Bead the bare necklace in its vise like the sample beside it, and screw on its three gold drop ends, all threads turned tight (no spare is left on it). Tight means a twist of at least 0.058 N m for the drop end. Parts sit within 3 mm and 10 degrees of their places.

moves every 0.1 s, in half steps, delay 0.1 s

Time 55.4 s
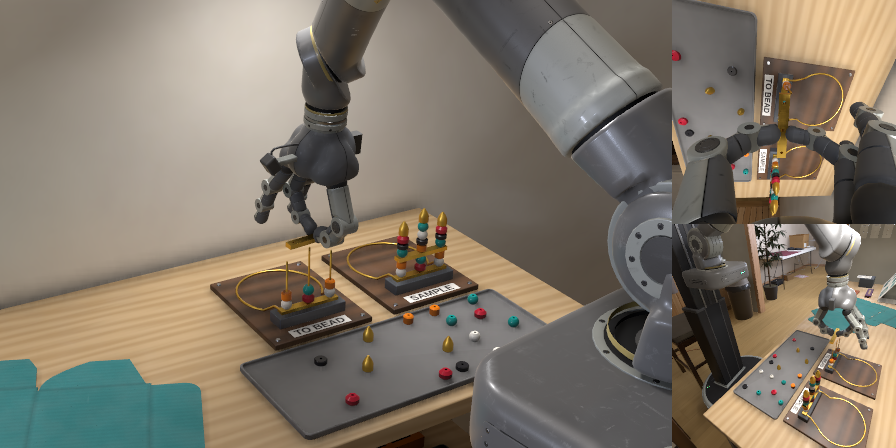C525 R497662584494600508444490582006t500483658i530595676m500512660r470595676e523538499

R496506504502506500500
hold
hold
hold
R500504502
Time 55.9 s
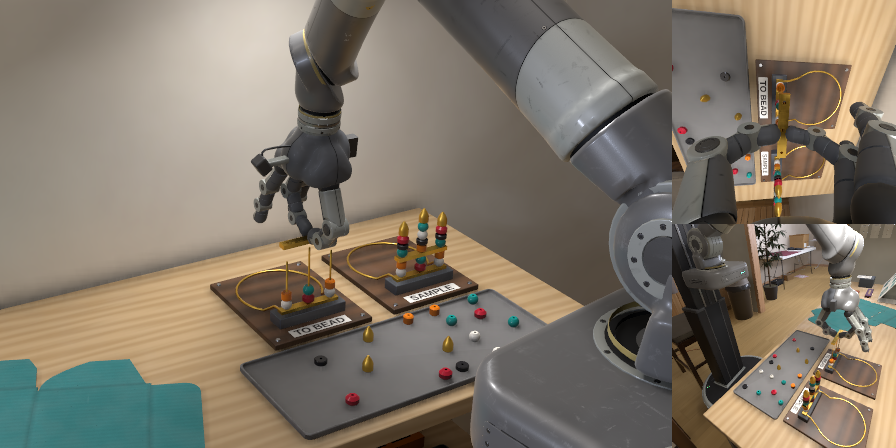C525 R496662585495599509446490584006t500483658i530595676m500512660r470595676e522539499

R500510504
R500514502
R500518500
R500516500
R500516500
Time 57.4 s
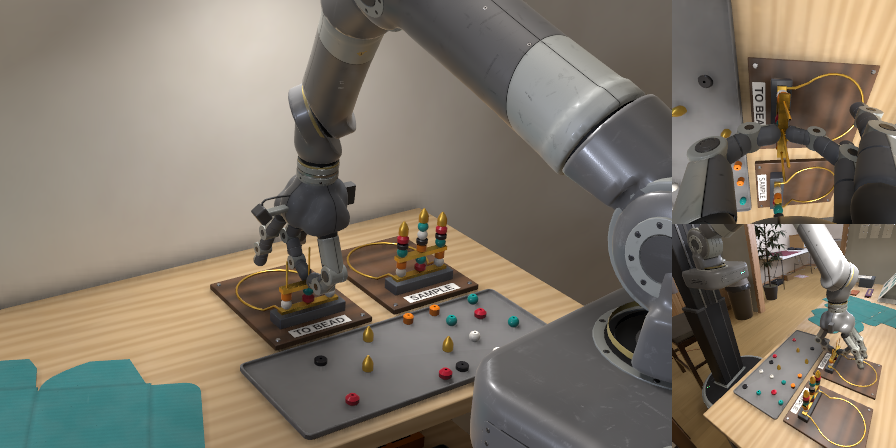C525 R496681585495599509446490584006t500483658i530595676m500512661r470595676e520550505

hold
hold
hold
Rt500503498m500496498
R500496500t500501500m500499500
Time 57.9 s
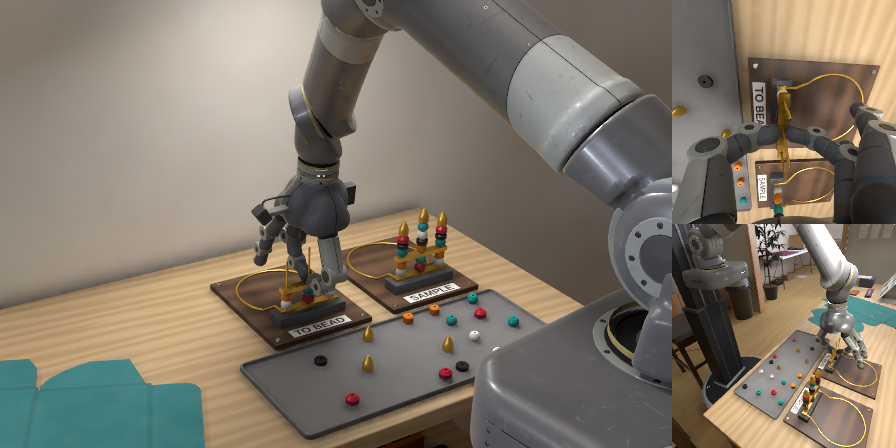C525 R496681585495599509446490584006t500483658i530595676m500512661r470595676e520550505

R500484500t500499500m500501500
R500470500t500497500m500503500
R500444500t500496500m500504500
R502422500t500496500i500513493m500506500r500513493
R510410499498494500500i500519489r500519489
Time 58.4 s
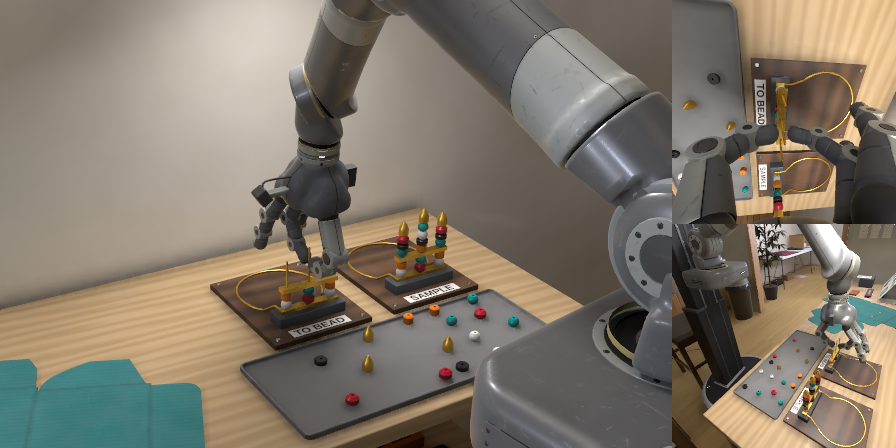C525 R496669585494599509446489584013t500480658i530598675m500516661r470598675e522542502

R524416498498484500500i500519488r500519488
R556446500498474498500i500515489r500515489
R586482499498464498500i500511491r500511491e549466511
R602516500498454498500i500508494r500508494
R608540499498448498500
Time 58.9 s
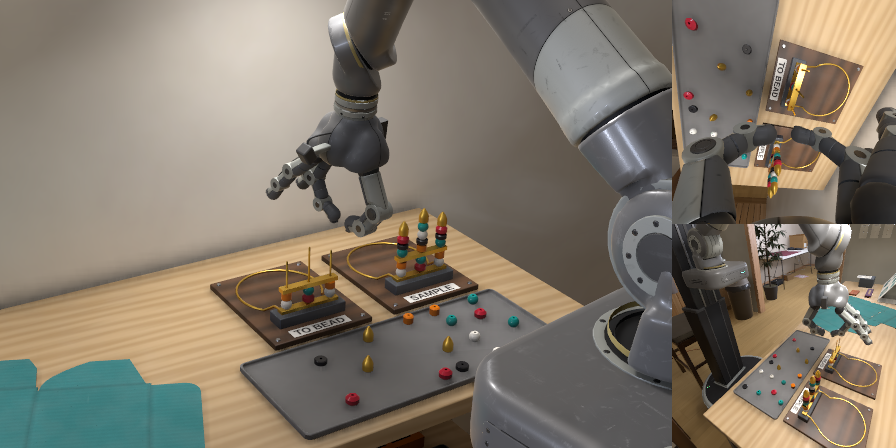C525 R514658585493600507424491564017t500479658i530622659m500519661r470622659e534531502

R608556497496446496500i500502498m500500499r500502498
R602562498498444496500i500501499
R596570498498446498500
R590574498500450498500
R576574499500458498500r500501500
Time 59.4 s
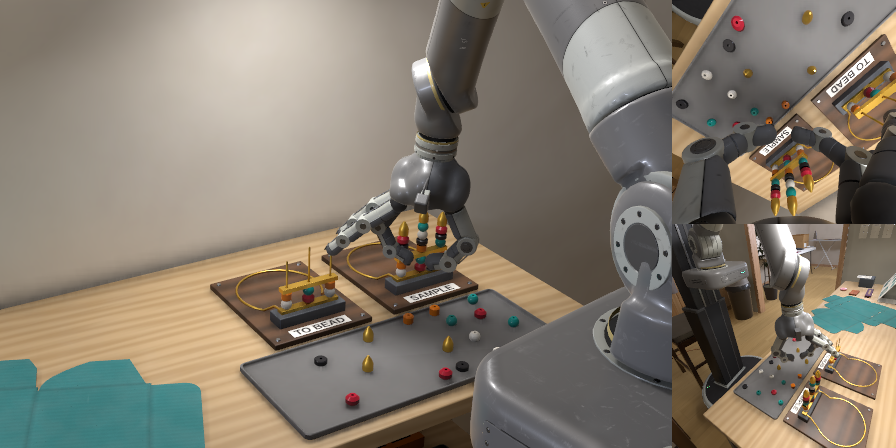C525 R542677584494600501402494518017t500479658i530625657m500519660r470624657e553536516

R558568498500468498500
R534552500500480498500
R514532499502488498500
R504514500
R500504500500500500500
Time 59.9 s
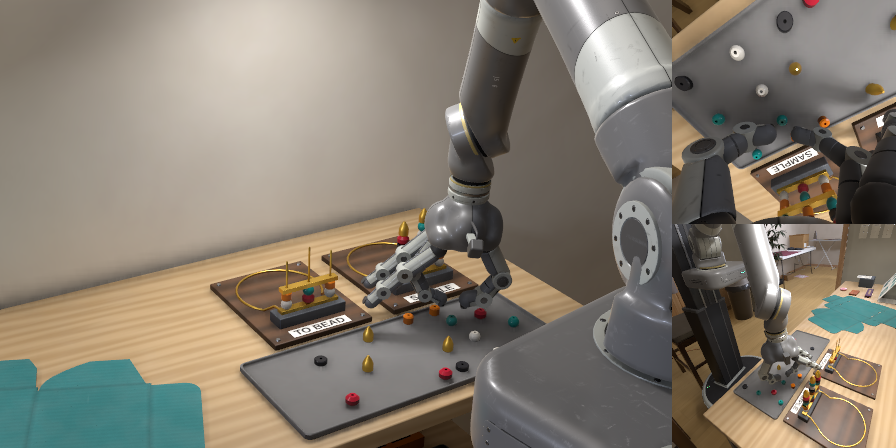C525 R550689584495600500400495499017t500479658i530625657m500519660r470625657e558543522

R500500500
hold
hold
hold
hold
hold
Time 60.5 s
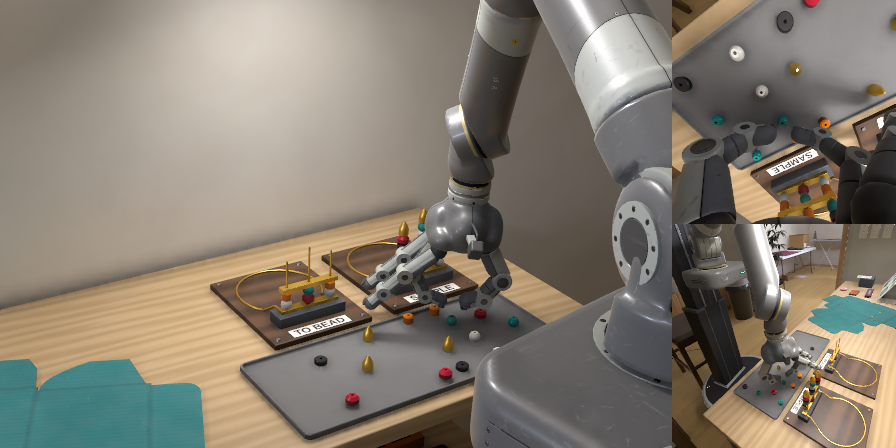C525 R550689584495600500400495500017t500479658i530625657m500519660r470625657e558543522

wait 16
R500514500
R500528502
R500528502
R500518500
R500510498
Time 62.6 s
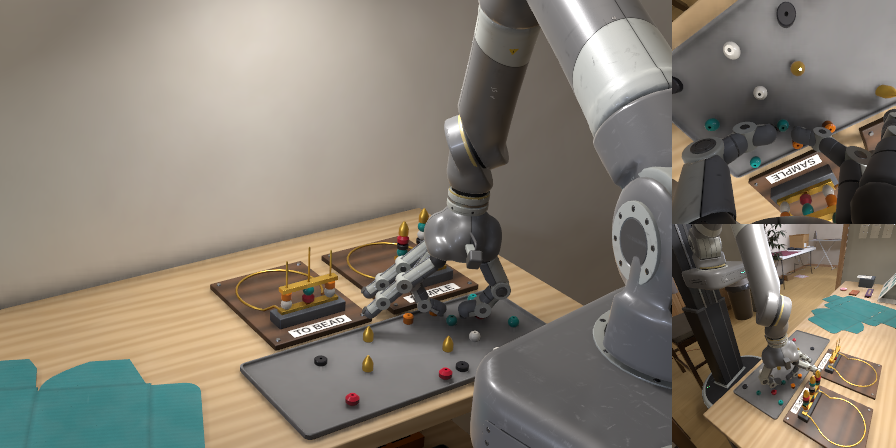C525 R550694584495600500400495500017t500479658i530625657m500519660r470625657e558547524

R500504500
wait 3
R500500500
hold
Rt500502500m500499500
Rt500505500m500495500
Rt500505500
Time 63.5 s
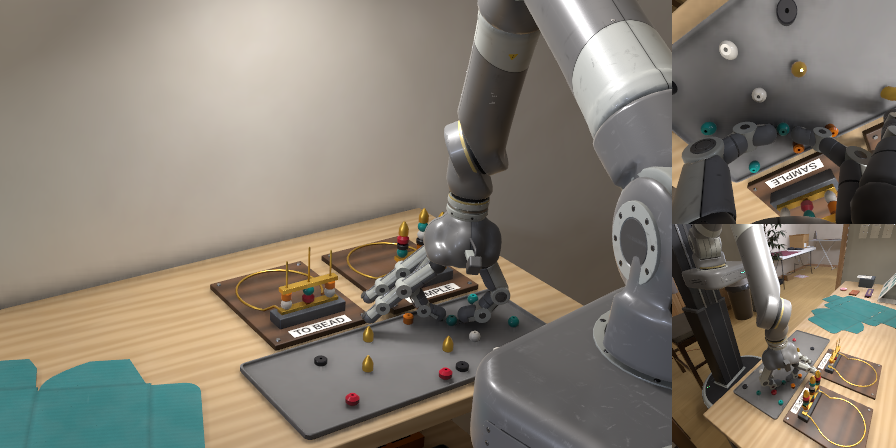C525 R550695584495600500400495500016t500479658i530625657m500518660r470625657e559547524

Rt500504500m500495500
Rt500499500m500499500
Rt500500499i500497503m500498499r500498501
Ri500495505r500497503
Rt500502499i500493506m500498499r500497503
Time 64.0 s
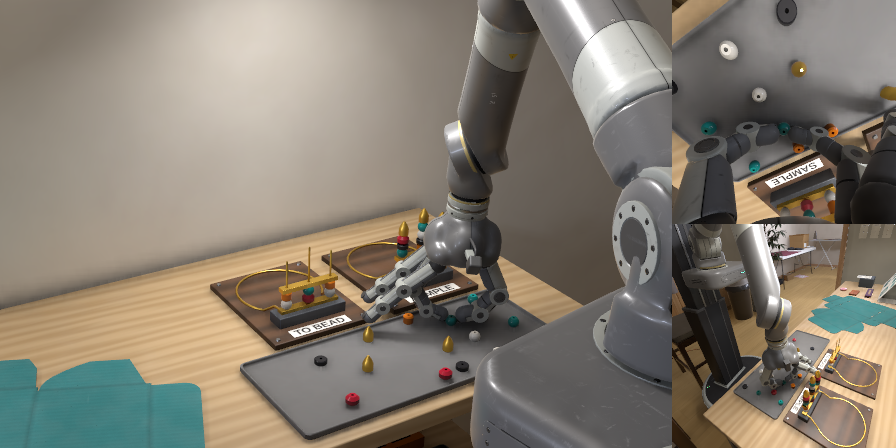C525 R550695584495600500400495500010t500482658i530624658m500515660r470622659e558547524

Ri500496503
R500490500i500499501r500499500
R500476500t500501499i500498502
R494450498i500497502r500498501
R484426497i500500499r500497503e486454467
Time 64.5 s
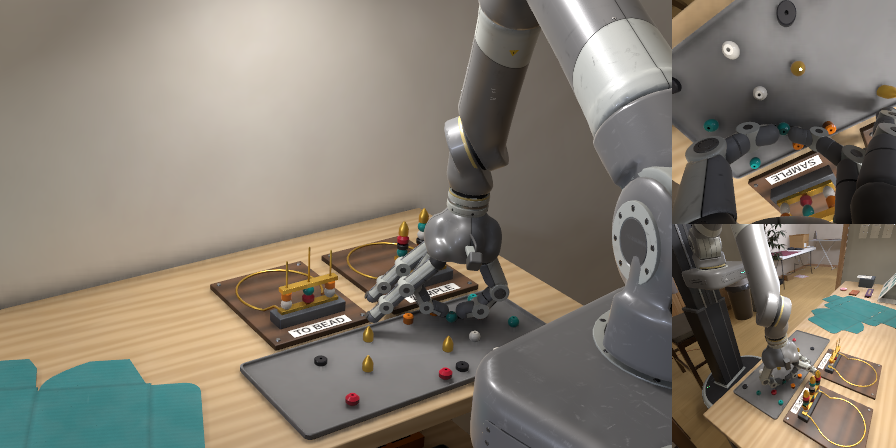C525 R550691584495600500400495500010t500482658i530618663m500515660r470619662e559543522

R462412498500502500500e473448458
R440408496500506500500
R417418493498516500500r500502499
R401434492498526500500
R389452493500532498500
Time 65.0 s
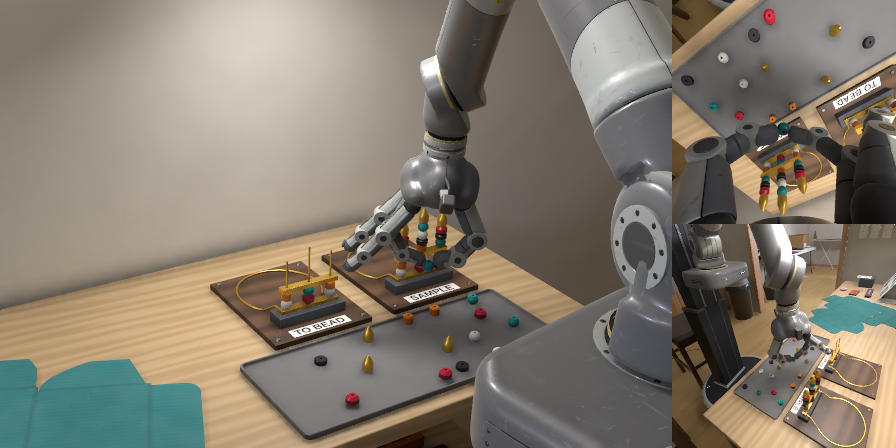C525 R535668583494600501401494509010t500482658i530614666m500515660r470617663e548531510

R383464493500536498500
R381478491498536500500
R381488491500536500500
R389498493500532500500
R401506492500524500500
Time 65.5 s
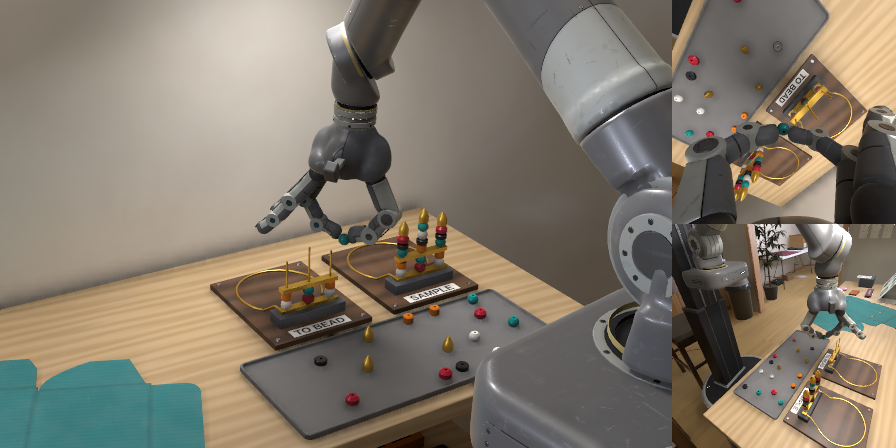C525 R502660581496600502409495542010t500482658i530614666m500515660r470618663e530536503

R428512495500516502500
R458514499500510502500
R484510499
R496504500
R500500500
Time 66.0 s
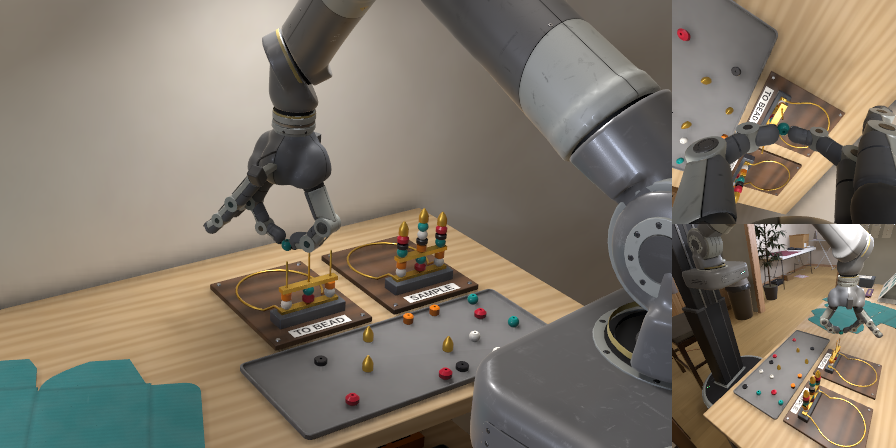C525 R488663580496600502415495552010t500482658i530614666m500515660r470618663e524541502

hold
Rm500497499
R502508500t500502499i500505496m500496498r500501499
R502520500i500503497r500499500e490510499
R500524500i500502498r500499501e490514501
R498522500
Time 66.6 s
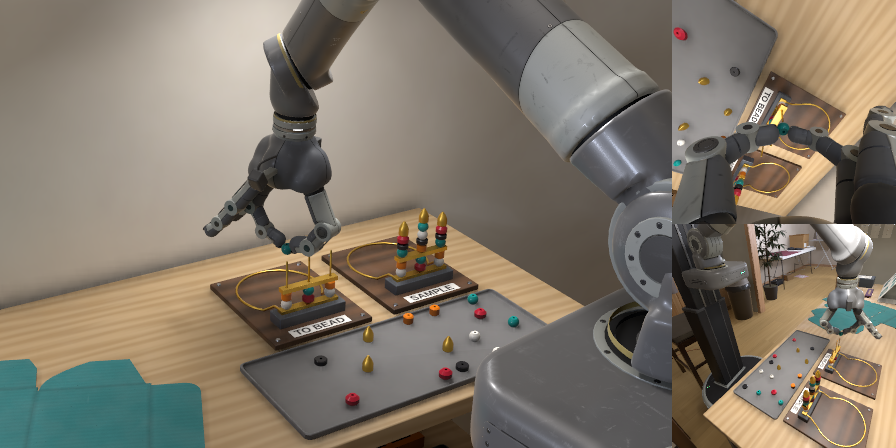C525 R488666580496600502415495552010t500482658i530613667m500515660r470614666e522543502

R502524500i500503497r500502498
R502530500r500501499
R500538500502500500500
R500542500
R500534500
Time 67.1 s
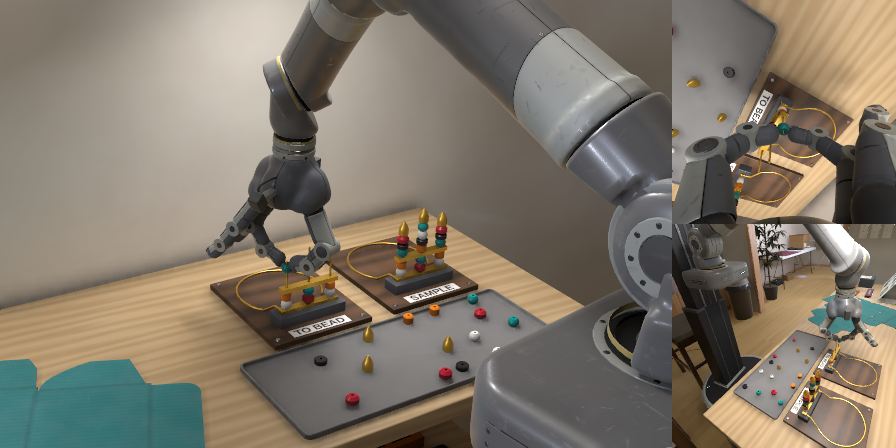C525 R488675580496600503414495552010t500482658i530610669m500515660r470612667e521548505

R500518500
R500508500
hold
hold
hold
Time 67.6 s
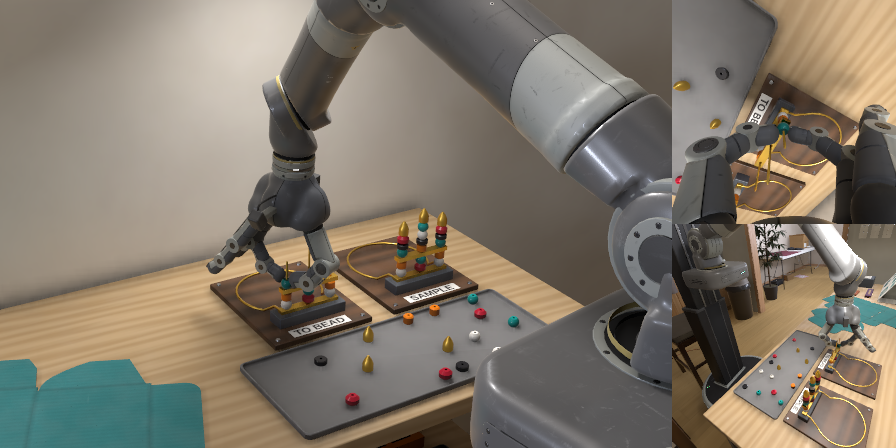C525 R488679580496600503415495552010t500482658i530610669m500515660r470612667e521549505

hold
R500498500i500504497m500497499r500502499
R500494500t500501500i500501499m500499500r500501500
R500486500t500499500i500501500m500501500
R500474500t500497500m500503500
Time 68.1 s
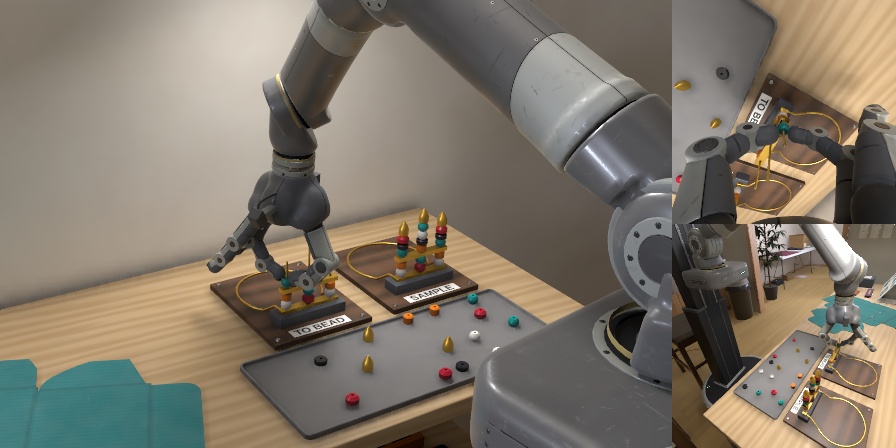C525 R488677580496600503415495552010t500482658i530608670m500515660r470613667e521548505

R500452500t500496500i500503498m500504500
R502438496t500497500i500509494r500506495
R507448486498492500500t500499500i500511491m500502500r500507495
R514472473498480500500i500507494r500505496
R525508454500466500500i500505496r500505496
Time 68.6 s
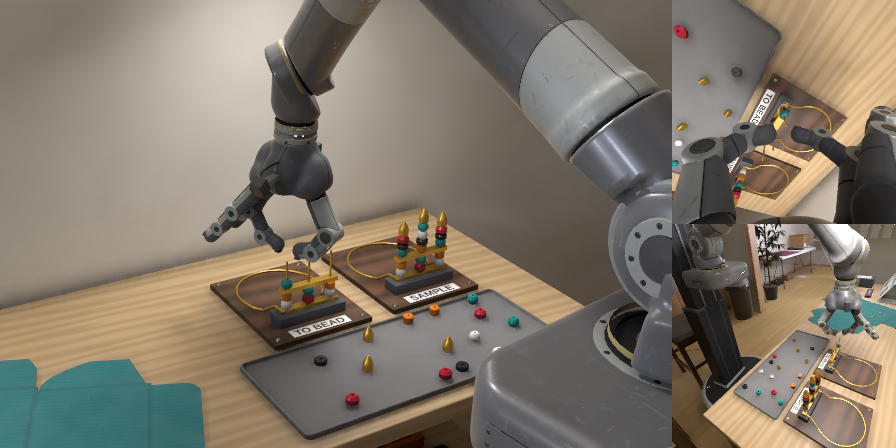C525 R490665577495600502411495545017t500478658i530616665m500519660r470617664e525539501

R534540438500452500500i500505496r500507493
R538562428500440498500r500507494
R538572429500436498500i500505496
R530574440498444500500i500505496
R525564452498456500500i500505496
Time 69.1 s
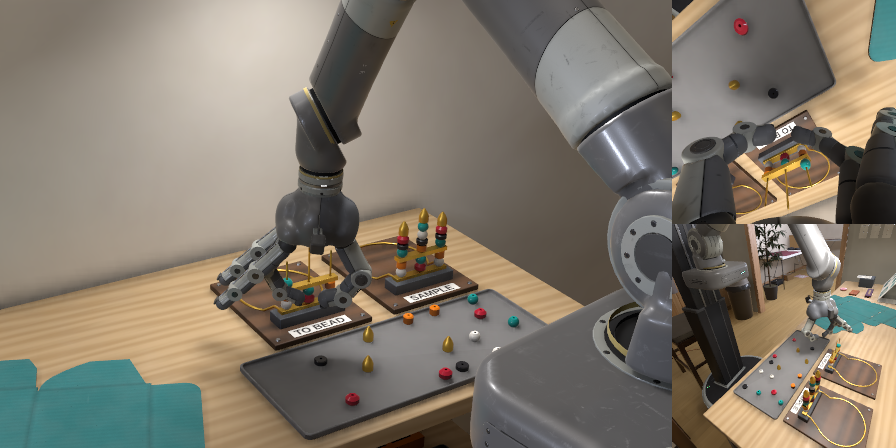C525 R499681559495600500400495493017t500478658i530622660m500519660r470625657e531536504

R516548469500472500500
R507530486500486500500
R502512494500494500500
R502504500e496502498
Re496500496
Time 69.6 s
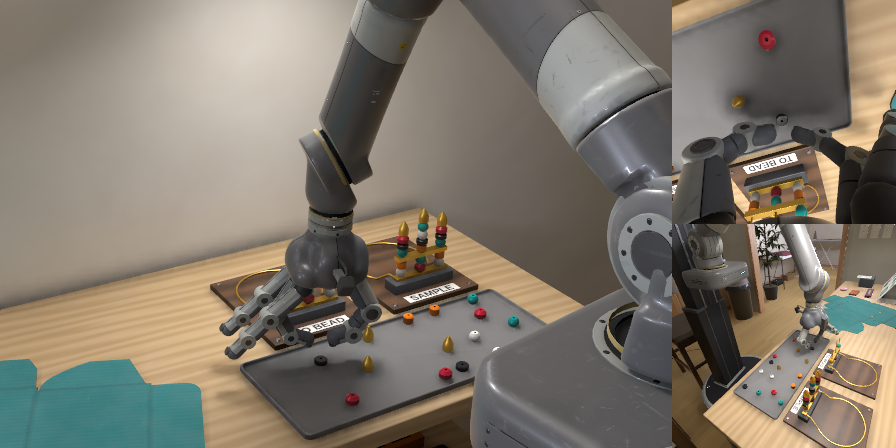C525 R501689554495600499402495478017t500478658i530625657m500519660r470625657e532538506

hold
R500502500
R500516500
R500532500
R500530500
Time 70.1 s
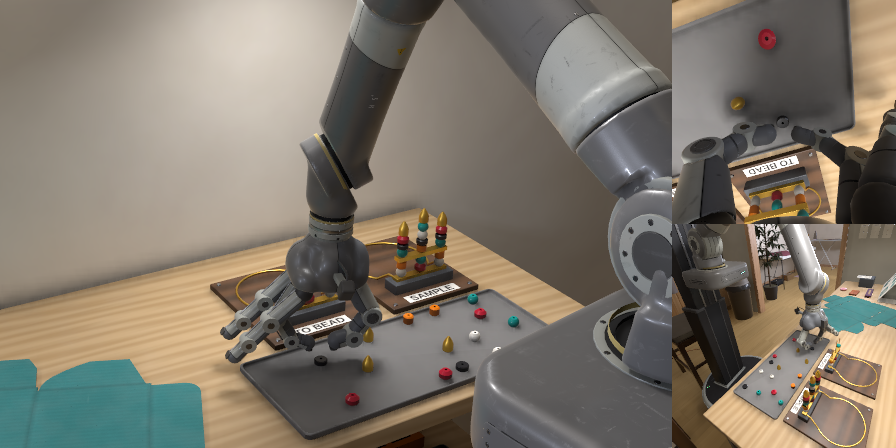C525 R501693554495600499402495479017t500478658i530625657m500519660r470625657e531541508

R502518500
R502510500
R500506500
hold
hold
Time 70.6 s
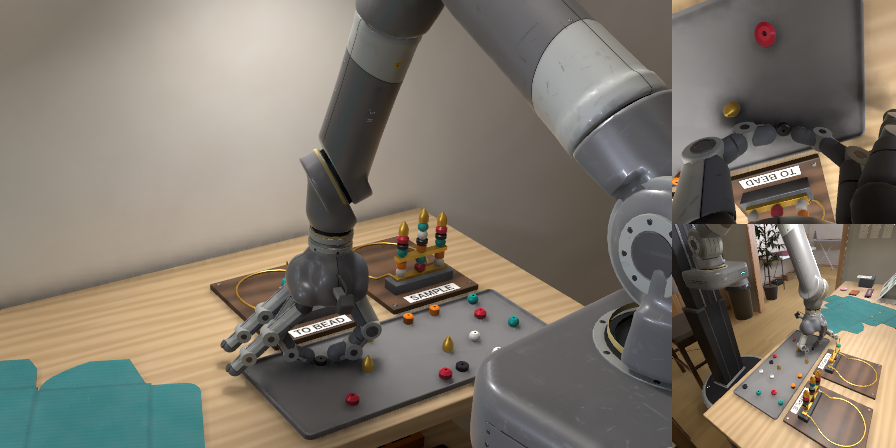C525 R501696554495600499402495479017t500478658i530625657m500519660r470625657e530543509

hold
Rt500505500m500495500
hold
Rt500505500m500495500
Rt500504500m500495500
Rt500500499i500498501m500497498r500499501
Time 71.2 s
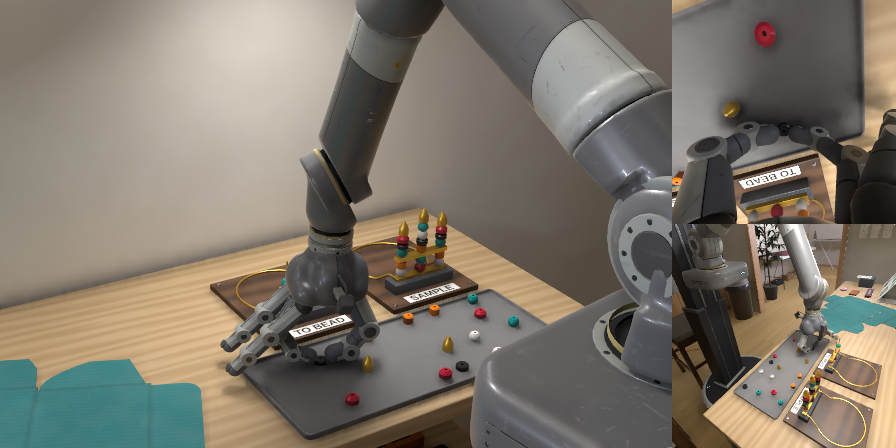C525 R501696554495600499402495479010t500482659i530625657m500516661r470625657e530543509

Ri500496504r500497502
Ri500494505r500496503
Ri500494505m500498499r500497503
R500494500m500499499r500495504
R500484502500502500500
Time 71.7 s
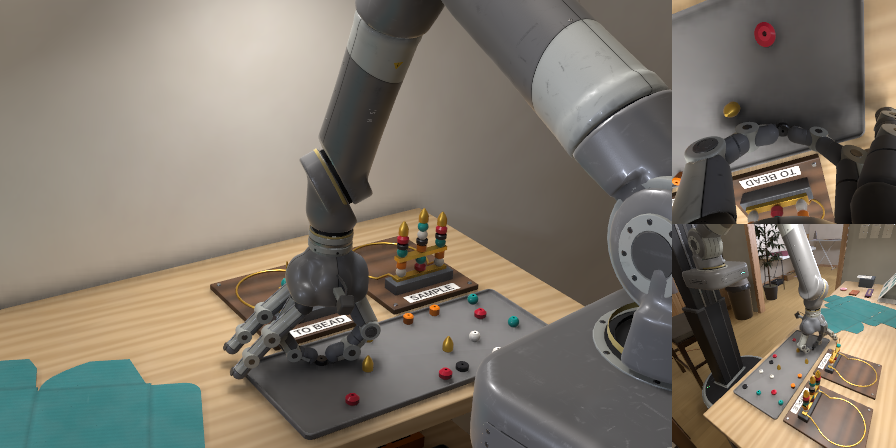C525 R501695554495600499402495479010t500481658i530618663m500515660r470620661e530543509

R497468508500510500500i500498501
R487452523500520500500
R478438539500534500500
R471426552500550500500t500502499m500498500r500499501
R468422560500560500500
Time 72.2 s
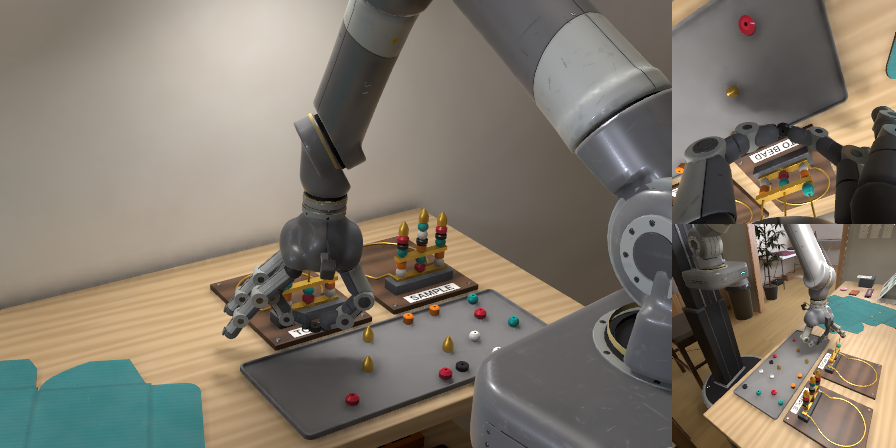C525 R497681563495600501400495506010t500481658i530615664m500515660r470616664e529537503

R464424564500562500500
R466432562500554500500
R471446554500542500500e476516494
R479466541500528500500
R486486525500514500500
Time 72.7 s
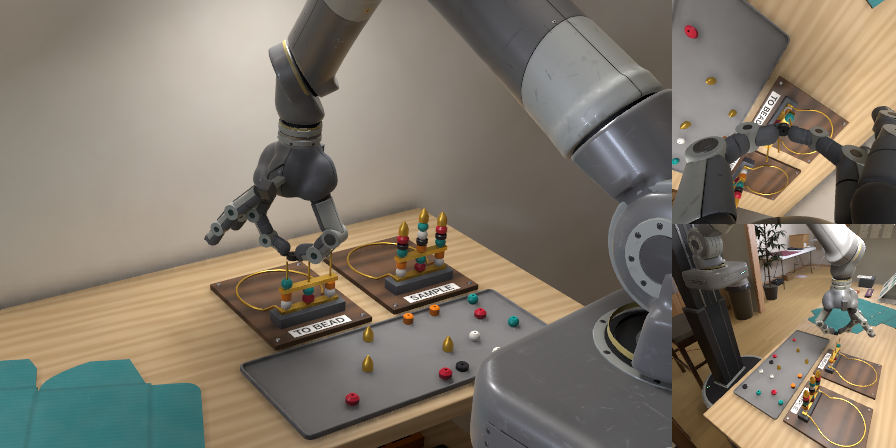C525 R489664578496600502413495550010t500481658i530616664m500515661r470616664e523540500

R493498514500506500500
hold
hold
hold
R500512500i500499501m500497498r500499501
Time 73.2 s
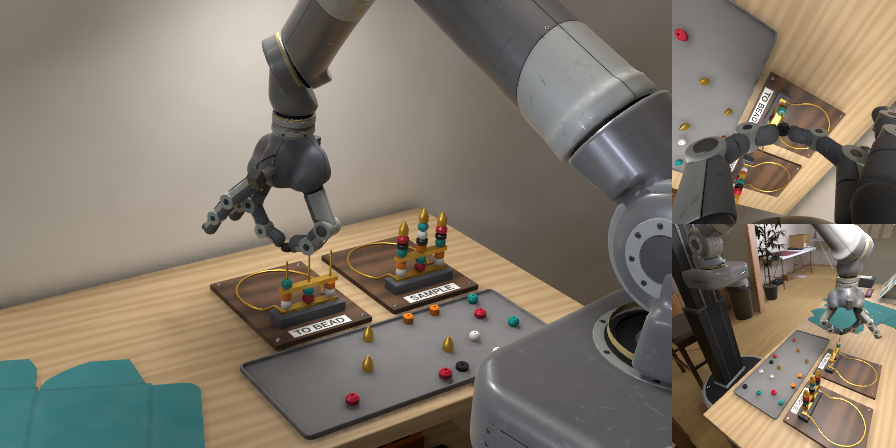C525 R488664580496600502415495552010t500481658i530616664m500515661r470616664e522541501

R500524500i500497502m500496498r500497502
R500526500t500502499i500496503
R500522500
R500532500i500498502r500498501
R500542500
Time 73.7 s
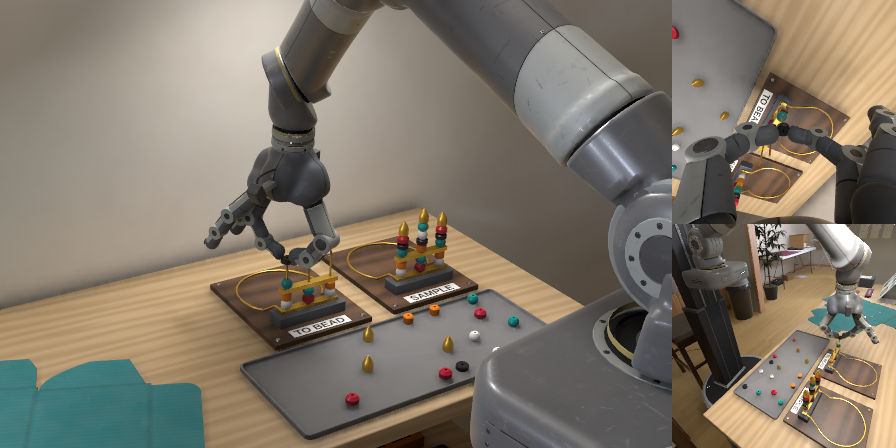C525 R488671580496600503415495552010t500481658i530612667m500515660r470612667e521545503

R500534500
R500514500
R500502500
hold
hold
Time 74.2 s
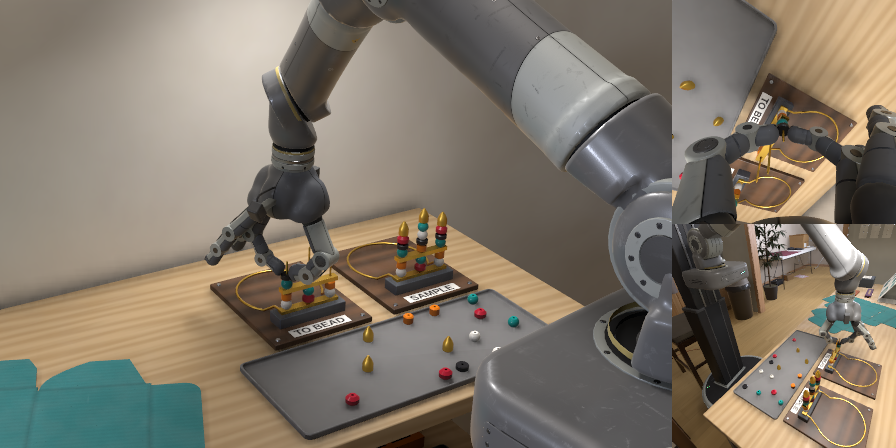C525 R488676580496600503415495552010t500481658i530611667m500515660r470611667e521548505

hold
Ri500499500m500497499
R500496500t500501500i500499500m500499500
R500486500t500499500i500501500m500501500
R502472500t500498500m500502500
R502454498500498500500t500496500m500504500
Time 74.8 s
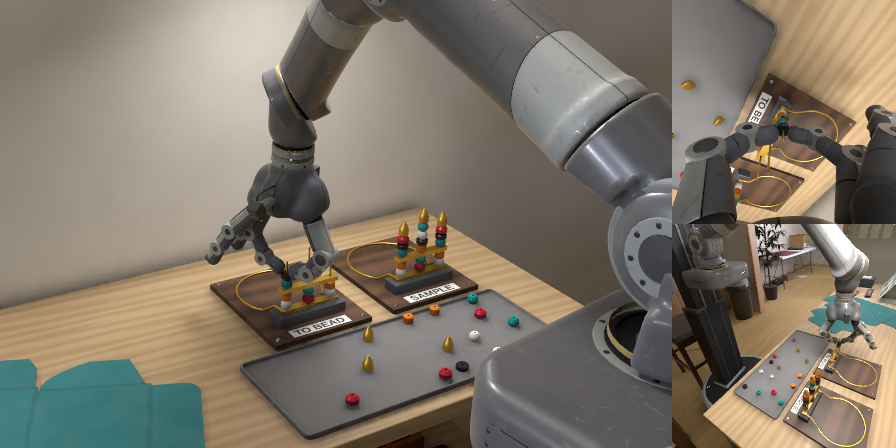C525 R488674580496600503415495552011t500481658i530612667m500515661r470611667e521546504

R503446492500496500500t500497500i500504497m500504500r500506496
R516462467500488500500t500499500i500508493r500510493
R530488440500478500500i500509492r500510492
R541512419500466500500i500509492r500507494
R546530407500456498500i500508493r500505496
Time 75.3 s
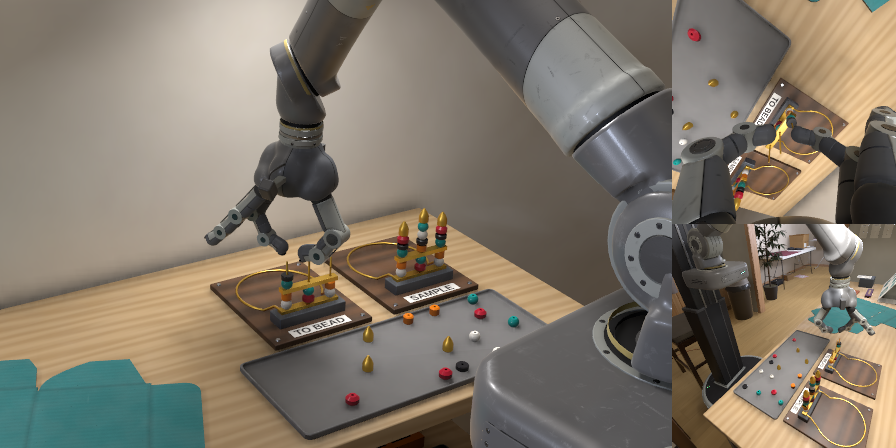C525 R493665570495600503409494540018t500478658i530616664m500519661r470620660e527532497

R548542403498448498500e525464486
R548548403498446500500i500503497r500501499e526474494
R546552407500448500500i500503497e526484502
R546554409500452498500r500500499
R539552419498460498500i500507494r500504497
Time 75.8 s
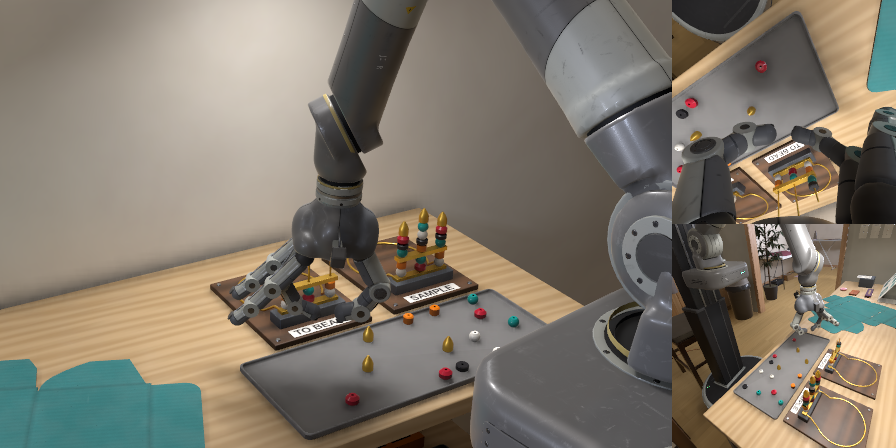C525 R506678544494600500401494491018t500478658i530618663m500519661r470622660e534526496

R532550434498470500500
R521538457498480500500i500505496r500503497
R513526477500490500500i500502498
R505512490500496500500
hold
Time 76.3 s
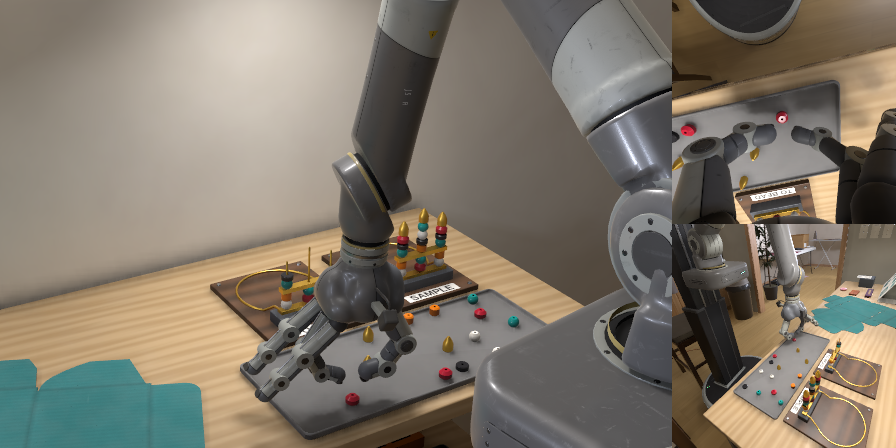C525 R512689530495600499405495470018t500478658i530624658m500519661r470625657e536528500

hold
R500500502
hold
hold
R500514500
